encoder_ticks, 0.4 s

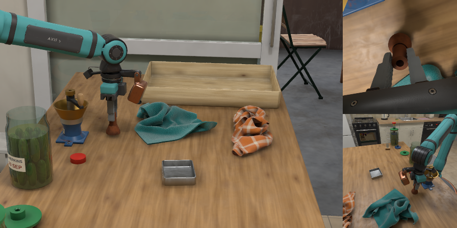R joints -42 -12 119 0 73 36, 405 307 67, 0 0 -100, -10 100 0, 23. Camera 1017 -1317 767, -23 90 -37, 97 25 1
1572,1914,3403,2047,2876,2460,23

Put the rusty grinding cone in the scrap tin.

1691,1928,3332,2047,2931,2341,0
